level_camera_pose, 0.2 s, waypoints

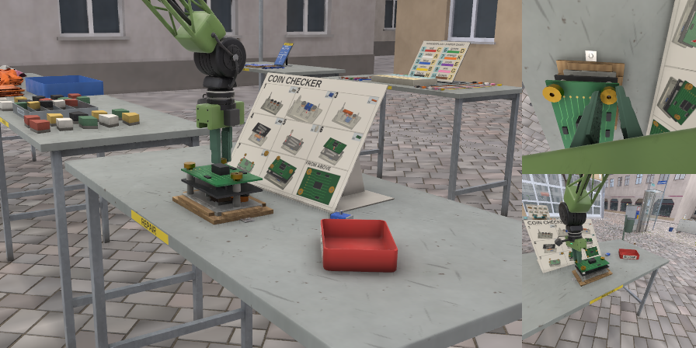R -90 315 1380, 0 100 0, 65 0 76, 23. Base. Camera 1245, 0 24 97, 100 0 0
R477579595500600500565500576023 B500500500

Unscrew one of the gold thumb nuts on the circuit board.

R478578595500600500505500600013
